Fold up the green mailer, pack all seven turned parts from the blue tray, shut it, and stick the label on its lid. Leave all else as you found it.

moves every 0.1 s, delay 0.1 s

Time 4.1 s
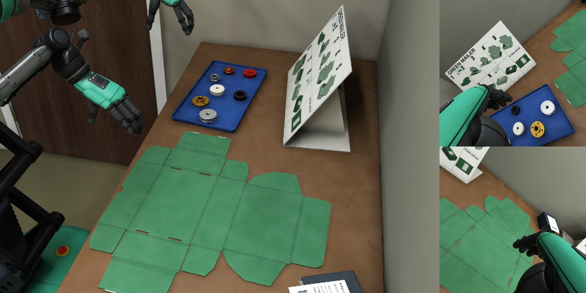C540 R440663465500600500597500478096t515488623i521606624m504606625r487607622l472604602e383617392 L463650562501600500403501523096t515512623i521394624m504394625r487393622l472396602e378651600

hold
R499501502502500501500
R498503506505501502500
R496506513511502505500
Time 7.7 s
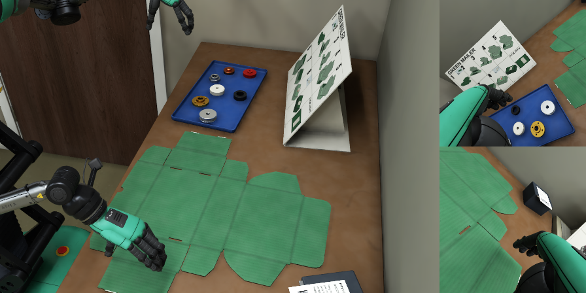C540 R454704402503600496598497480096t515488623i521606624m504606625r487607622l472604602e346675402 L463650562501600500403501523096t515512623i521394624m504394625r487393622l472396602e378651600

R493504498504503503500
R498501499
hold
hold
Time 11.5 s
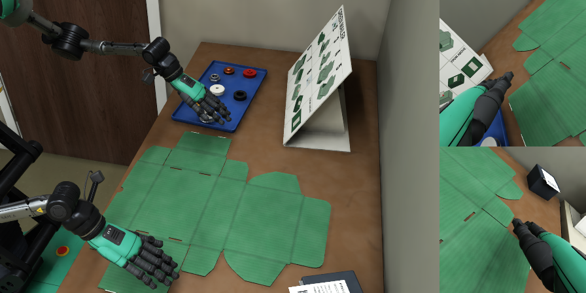C540 R452713401500600500597500477030t555604574i526643597m505654602r482645597l460623585e344676403 L482707520499600500405500532028t556396574i526360601m504347602r483355598l460380589e388669571

L506520485
hold
R499499501 L500500501
hold
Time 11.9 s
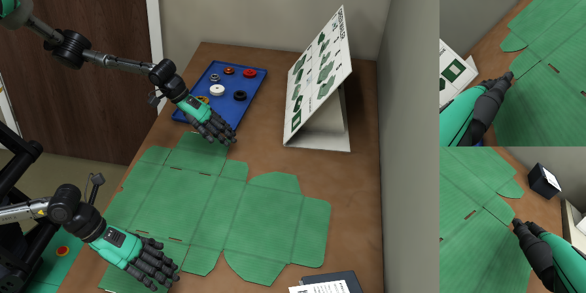C540 R452714401500600500597500477030t555604574i526643597m505654602r482645597l460623585e344676403 L484714514500600500406500533028t556396574i526360601m504347602r483355598l460380589e389670567

R501505500 L502505500
R505516498 L505515498
R506523498 L506522498
R504521499 L503520498
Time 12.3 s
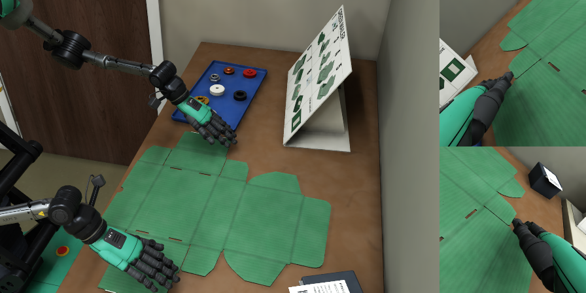C540 R453718401500600500597500477030t555604574i526643597m505654602r482645597l460623585e345676405 L485718514500600500406500533028t556396574i526360601m504347602r483355598l460380589e389671565

R502513500 L501513500
R500505500
hold
Li500497496m500501502
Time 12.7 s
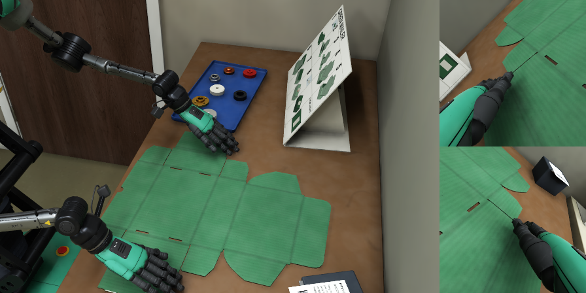C540 R454723401500600500597500477030t555604574i526643597m505654601r482645597l460623585e345677405 L486723514501600500406501533029t556396574i526359600m504346600r483355598l460380589e389671564

Li501497495
R500501500 L500501500i501497495m500502502
R500503500 Li501497495
R500504500 Li500499498m500502502
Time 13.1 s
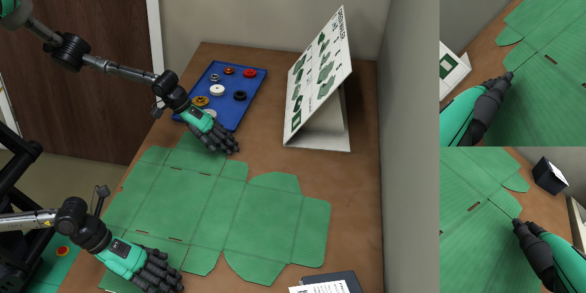C540 R454723401501600500597499477030t555604574i526643597m505654601r482645597l460623585e345677405 L486723514501600500406501533029t556396574i527358599m504345600r483355598l460380589e389671564

Li500500499
Li500501500m500503503
Li500498497m500503504
Rm499497503 Li500497496
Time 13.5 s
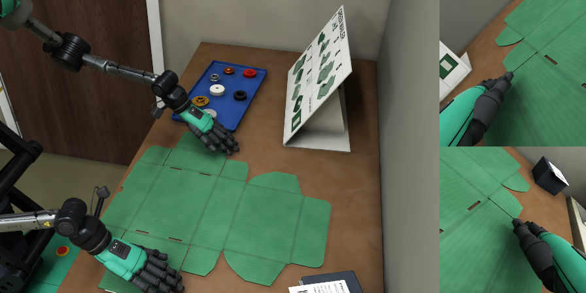C540 R454724401501600499597499477031t555604574i526643597m505655600r482645597l460623585e345677406 L486723514501600500406501533028t556396574i527360601m504346601r483355598l460380589e389671564

R498501500 L497501501m500503503
R493501502m499496504 L493501502i500496495m500502502
R487501503 L487501504m500503503
R482500505 L481501506
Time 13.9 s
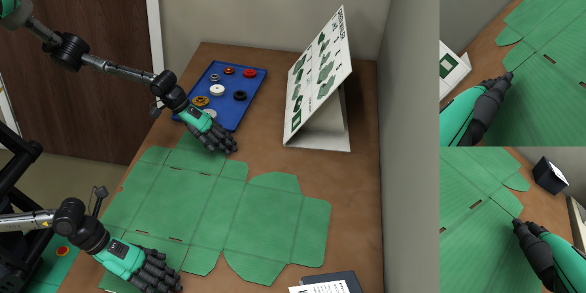C540 R451723402501600499597499477031t555604574i526644597m504655600r482645597l460623585e342678405 L484723514501600500406501533029t556396574i526358599m504346601r483355598l460380589e387672566

R478501506 L475500507i501497496
R476501507m500496505 L471501507i501499497
R474501507m501496505 L469501508i501499498m500503503
R474501507501500502500 L469501509i500499499
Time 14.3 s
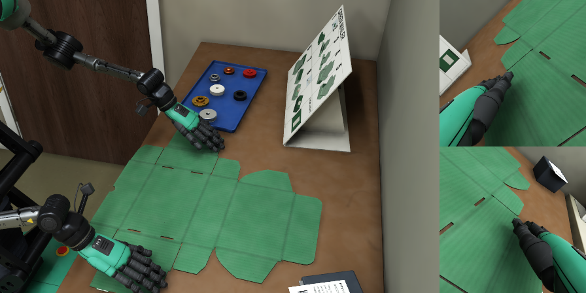C540 R442723404501600499597498477030t555604574i526644597m504654601r482645597l460623585e333679405 L473722517501600500406501533029t556396574i527357598m504347602r483355598l460380588e378674573

R473502506m501495505 L468501509i500499498
R473502507 L468501508m501503504l500498497
R473502507m500495506 L468501508
R473502507m500495506 L468501508
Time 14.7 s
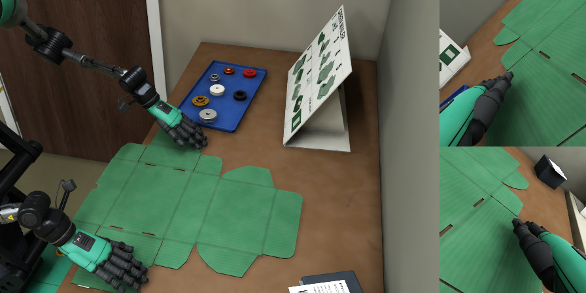C540 R432723407501600499597499477030t555604574i526644597m504654601r482645597l460623585e323679404 L460722521502600500406502533029t556396574i527358599m504347602r483355598l461380589e369674580

R473502507 L468501509m500503503
R473502507 L468502508i500498497
R478501506 L474502507i500498496
R488501504m500494506 L485501504i500497496
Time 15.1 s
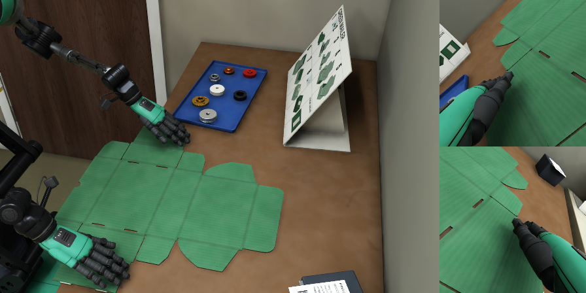C540 R422723409501600499597499477030t555604574i526644597m504654601r482645597l460623585e313678404 L448722524502600499406502533028t556396574i526358599m504347602r483355598l461380589e359672587

R496502502m500494506 Li500497495m500502503
Li500497495
Li501498495
R499496500m500495506 L499496499i501497494m500503503
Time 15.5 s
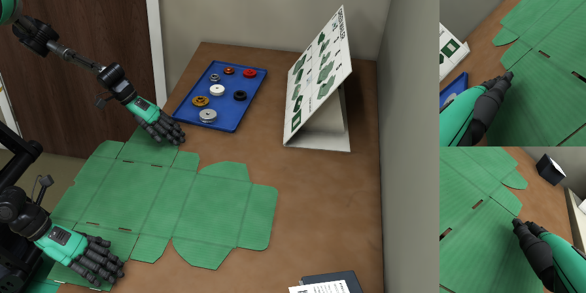C540 R421723410501600499597499477030t555604574i526643597m504653602r482645597l460623585e312678404 L447722524501600500406501533030t556396574i527356597m504347602r483355598l461380589e358671588

R500484500 L497484497i500498497
R504473499503502501500 L489479491500502500500i500500501
R512470497507507500500m500501499 L474486481498505498500i500502503m500498498
R520474496512512500500m500504495 L460498472498508497500i500502503m500497497
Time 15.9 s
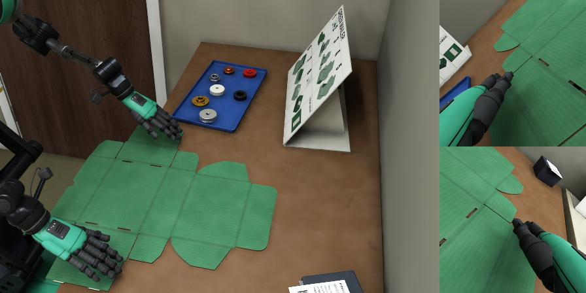C540 R423715409501600504596500473027t555604574i526643597m504649607r482645597l460623585e315678403 L442717520502600499407502536029t556396574i527356596m504349605r483355598l461380589e356671589

R528478494516517500500m500504495 L454504467497509496500m500498497
R533480492518520499500m500503497 L452506465497509495500
R535481492520521499500 L451507464497509495500
R535481493520521499500 L451507465497510495500
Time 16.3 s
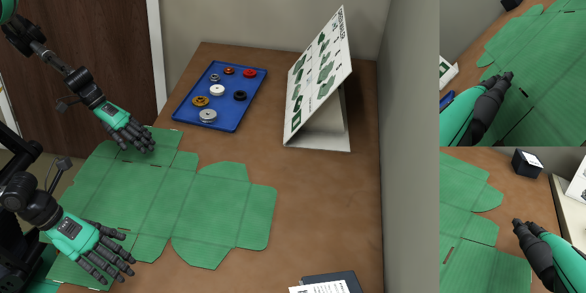C540 R435706408506596528586510450030t555604574i526643597m504654602r482645597l460623585e329681408 L423719506509599495412510547029t556396574i527356597m504347602r483355598l461380588e344672588

R535481493520521499500 L451507465497510495500
R534482493519521499500 L450507465497510495500
R534482493519522499500 L450507465497509495500e472501490
R534482493519522499500e533493507 L460505471497508496500e478500492
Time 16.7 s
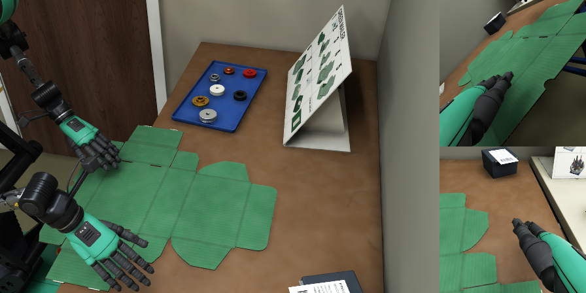C540 R450698405519584551568526432030t555604574i526643597m504654602r482645597l460623585e345680414 L403721492515598489420519558029t556396574i527356597m504347602r483355598l461380588e332672584

R534482494519521499500e528489497 L478503484e489500495
R533483494519521499500e524486490
R533483494519522499500e523486493
R533483494520522499500e523486495
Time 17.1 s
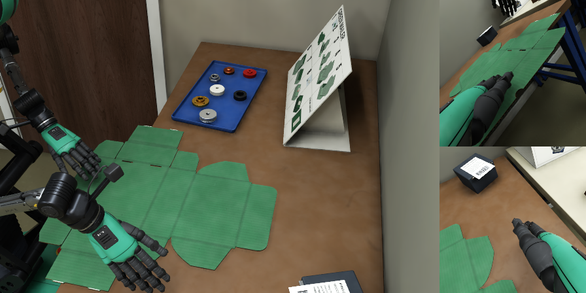C540 R465691404537567564546546424030t555604574i526643597m504653602r482645597l460623585e356675412 L398722488516598487423521560029t556396574i527356597m504347602r483355598l461380588e329672583

R534482495520522498500e524485498
R527486495516518499500e518488499
R515492498508510499500e510493500
hold
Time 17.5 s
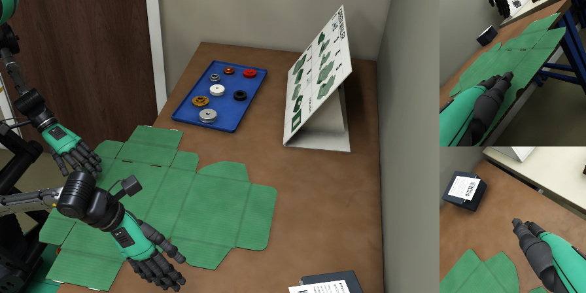C540 R476684402554552567529563428030t555604574i526643597m504653602r482645597l460623585e364670411 L398722488516598487423521560029t556396574i527356597m504347602r483355598l461380588e329672583

hold
hold
hold
Ri499496505m500496504r501496505l501497504
Ri498496505m500489511r502489511l503497504
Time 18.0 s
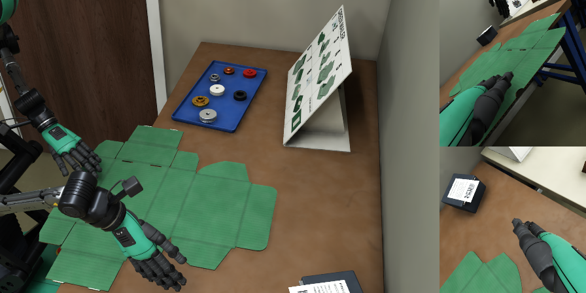C540 R476684402554552566529562427030t555604574i526643597m504653602r483645597l460623585e364670411 L398722488516598487423521560029t556396574i527356597m504347602r483355598l461380588e329672583

Ri497496505m499488511r503489510l504497504
Ri498489510m499488510r502488510l501497504
Ri500489510m499487509r500487509l497490508
Ri502488509m498486509r496487508l494489508
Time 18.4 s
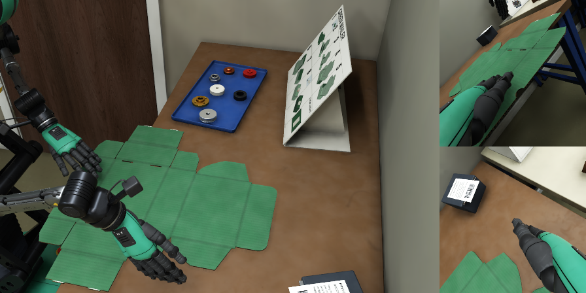C540 R476684402554552566529562427017t555604574i524634607m504639616r485631611l463618591e364670411 L398722488516598487423521560029t556396574i527356597m504347602r483355598l461380588e329672583

Ri503487508m498486508r495486507l494489508
Ri502487508m498486507r497486506l495488506
Ri500487506m499485506r500486505l496487506
Ri499487506m500485505r502486504l497487505
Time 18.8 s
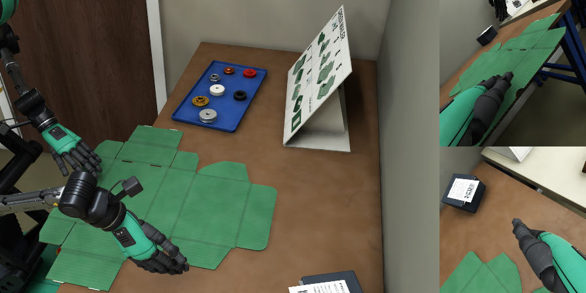C540 R476684402554552566529562427000t556604574i526618618m501620626r481612620l456602602e364670411 L398722488516598487423521560029t556396574i527356597m504347602r483355598l461380588e329672583

Ri499486505m501485504r502486503l500488504
Ri499488504m501485503r502486503l502488504
R501502499i499487503m501485502r502486502l504489503 L500501500
R508514496i499488503m501485501r502486501l504489502 L500509500
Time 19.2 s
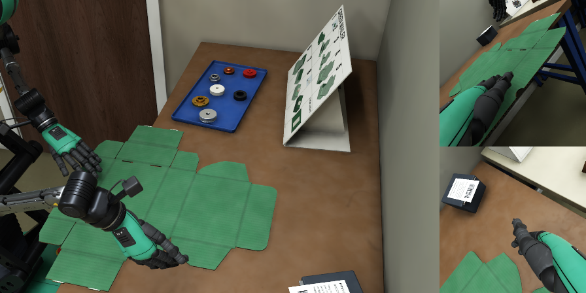C540 R476684402554552566529562427000t556604574i525601624m502600632r483594625l455586607e364670411 L398722488516598487423521560029t556396574i527356597m504347602r483355598l461380588e329672583

R516527493i499489502m501485500r501486500l504489501e508493495 L500517500
R520535492i499489502m500485499r501486499l504491501e510489492 L500519500
R520536490i499489501m500485498r501486498l503493501e514486495 L500515500
R521535490i499489501m501485497r502487498l503494500e519483500 L500513501m500501502
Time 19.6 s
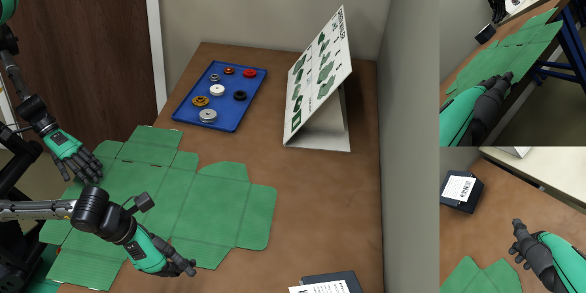C540 R482696399554552567529562428000t555604574i524586627m503580632r485575625l460573609e368666409 L398728487517598487423521560030t556396574i527356597m504346600r483355598l461380588e329673582

R520533493i499489500m501486497r502489498l502493500 L499513501m500501502
R515522508i499489500m501486496r501490498l502494500 L500508500m500502503
R510509526i499489499m500489496r501492499l501494500 L500503500
R507501536i499489499l502494500
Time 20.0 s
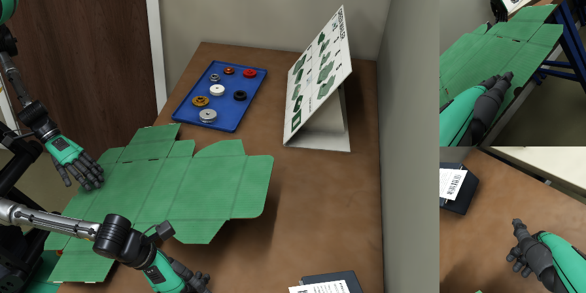C540 R490707400554551567529563428000t555604574i522571628m504562627r487560622l464565609e374662412 L398732488517598487423521560030t556396574i527356597m504345600r483355597l461380588e328673581

R506500537i499489498m500497499l502494499e500506512
R506500536i499491498e500504508
R506501533e501503508 L500499500
R504501521e501501507 L501491499
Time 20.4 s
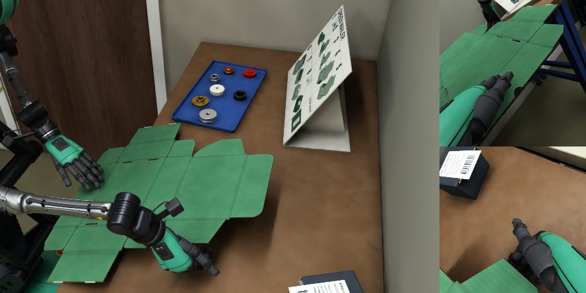C540 R492707415554552566529562427000t555604574i521558625m504557625r488557622l466558608e374664417 L398732488517598487423522560030t556396574i527356597m504345600r483355597l461380588e328673581

R501500509i500499500 L503483499
L509480497m500502502
L517482494500501500500
L529487489500502500500m500500499
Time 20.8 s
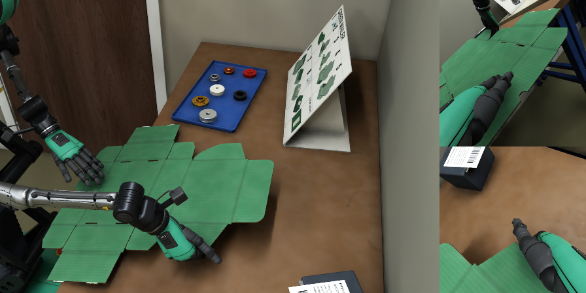C540 R493707419554552566529562427000t555604574i521557625m504557625r488557622l466558608e374664418 L400726487516598487423521560029t556396574i527356597m504348603r483355597l461380588e332674581

Ri500499501 L540492485500502499500m500499499
L544498483499503499500
Ri500499500 L542502484499503499500
Ri500499499 L532507488499503499500
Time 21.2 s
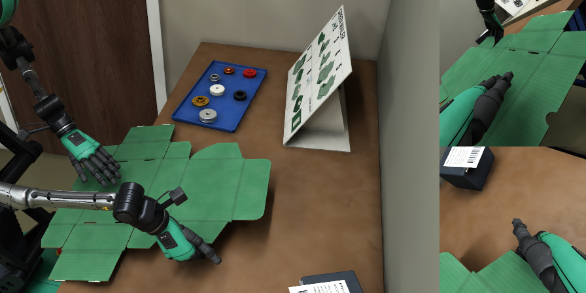C540 R493707419554552566529562427000t555604574i521557626m504557625r488557622l466558608e374664418 L416723481517598486426522563030t556396574i527356597m504347602r483355597l461379588e347680575

Ri500503500 L521511494499503499500
Ri500502499 L510516499498502499500
Ri500502499 L504517501499502499500
Ri500499499 L501513502
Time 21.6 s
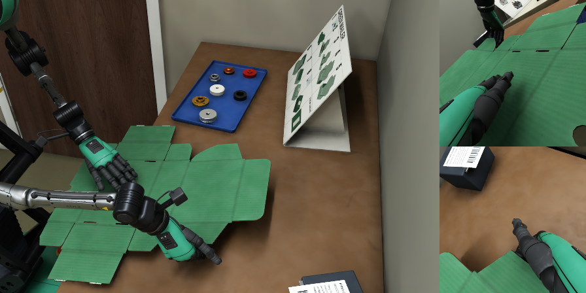C540 R493707419554552566529562427000t555604574i521559625m504557625r488557622l466558608e374664418 L424728478518597483428525565031t556396574i527356597m505345600r483354597l461379588e352680574

Ri500497500 L500508501i500500499
Ri500495500
Ri500494499 Li500502502r499502502
Ri500494499 Li500501502m499504505r499502503
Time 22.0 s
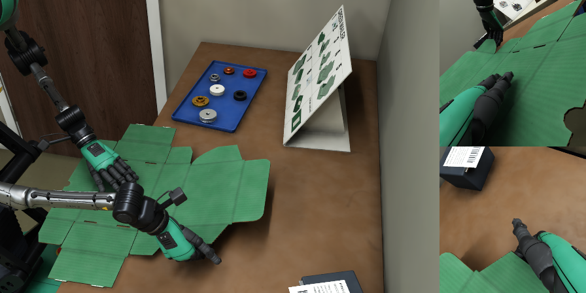C540 R493707419554552566529562427000t555604574i521557625m504557625r488557622l466558608e374664418 L424729478520596482430526566032t556396574i527355594m505344598r483354596l461379588e351680574

Li500502502r499503503
R500496504500499500500i500498500 L499505501i500503503m499505506
R498486512500496500500i500501500e497500492 L499507501i500503503m499506507r500501501
R494475517500495500500i499504500e493500484 L499508501m500507507r500503503
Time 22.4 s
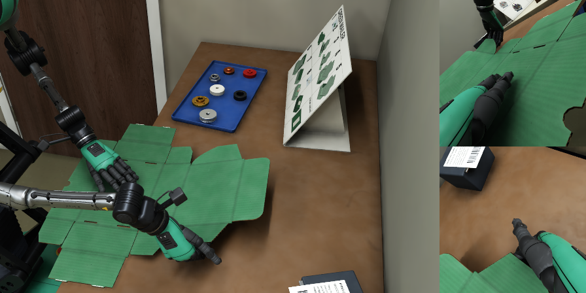C540 R493706419554552567530562428000t555604574i521554625m504557625r488557622l466558608e374664416 L424729478520596482430527566031t556396574i526356595m504344599r482354596l461379588e351680574

R488466514i499505500e489503481 Lm500506506
R482463509i499504500e485506484 Li501503504m500507508r501504504
R477463506i500499499 Lm501506507
R473465506i500497500r500500499l500497500 L497507502
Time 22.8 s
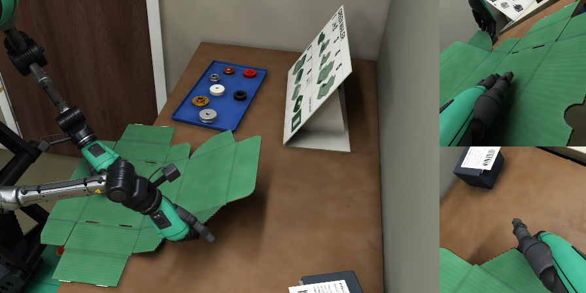C540 R487692424551552568533562429000t555604574i520560626m504557626r488557622l466561609e368666410 L425729478521596481430528565031t556396574i526355595m503344598r482354596l461379588e351680574

R469468506i501497500l500494500 Li501504505m501507508r501504505
R466472506 Lm501508509l499498497
R463476507l502491499
R461481508501499501500l503490497 Lm501509510r501505506
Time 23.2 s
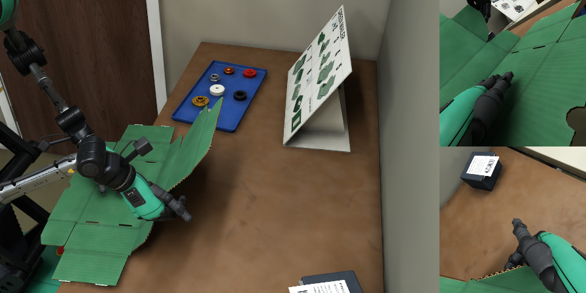C540 R474680427551552568533562428000t555604574i521557625m504557625r488557621l465560610e359671406 L425729478521596481430528565031t556396574i527356596m504344599r482354596l461379588e351680574

R460487508501499503500l503493498 Lm501509510
R461496511502500507500l501499499 Lm501509510r501504505
R464506514503500514500l499504499e490503497 L498508501503500504500i500503503m501510510r501504505
R469516517504500520500l498505499
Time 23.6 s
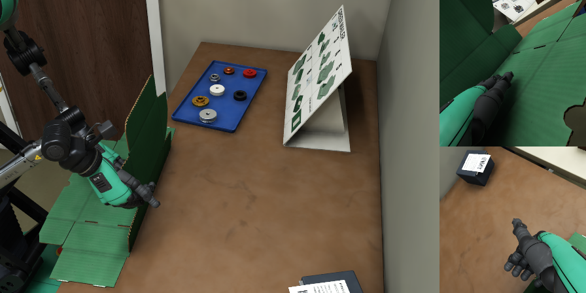C540 R457676431548554569529565429000t555604574i521557625m504557625r488557621l469555608e351674404 L424729478521596481430528565030t556396574i527356597m504345600r482355598l460379588e351680574

R478525518504499522500l496506500 Li500503503m500510510r501503504
R487533517504499522500l495507501 L497508502r501504504
R496539515503500521500l495503501 Lm500510511r501506506
R501543511502500516500l497497501
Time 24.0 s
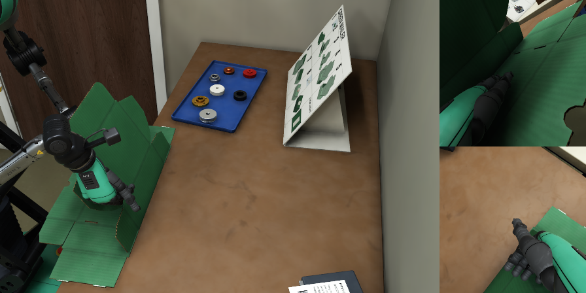C540 R448687438531562573509574433000t555604574i521557625m504557625r488557621l466562608e355674407 L424729478521596481430529565029t556396574i527357597m504346601r483355598l460379588e351680574

R503544509l499494501 Lr501503503
R502538506l501495501
R501522503l503496500
R500509501l500504501 Li500502502m501510510
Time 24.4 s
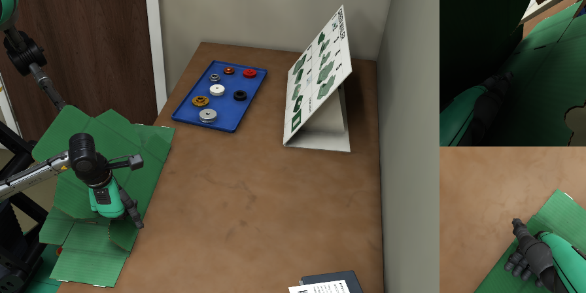C540 R449702441524563574501576435000t555604574i521557625m504557625r488557621l469551608e355675410 L424729478521596481430529565029t556396574i527357597m504346601r483356598l460379588e351680574

Rr500501501l498508501 Lr500503503
R500497499r499502502l499507501
R499479496l498507501 Li500502502r500503502
R498461492500501496500l495507501
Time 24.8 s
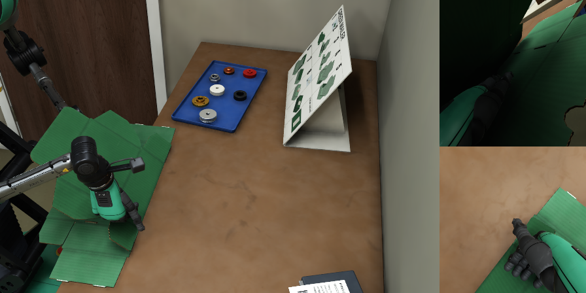C540 R449702441523564573501575434000t555604574i521557625m504557625r487558623l471553608e356675410 L425729478521596481430529565030t556396574i527357597m505346601r482356598l460379588e351680574

R498452488499500489500r500499499l493507501e495496486 Lm500511511r500503503
R501455486498500482500l493508501e488498484 Li500502503r501503504
R511462483497500478500l493506501
R522470481496500477500l495501500
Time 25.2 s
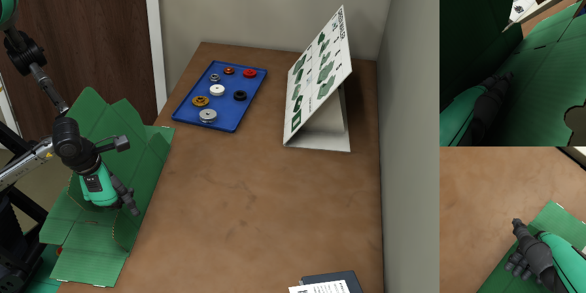C540 R449683437535560572514572432000t555604574i521557625m504557625r487558622l464563609e353673405 L424729478521596481430529565030t556396574i527357597m504346601r482356598l460379588e351680574

R533479479496500478500l500494500e498501499 Li500502502r500502503
R539490480497500482500e506500504 Li500501501m501512511
R542502481l501496500
R542512480 Li500502502r501502502
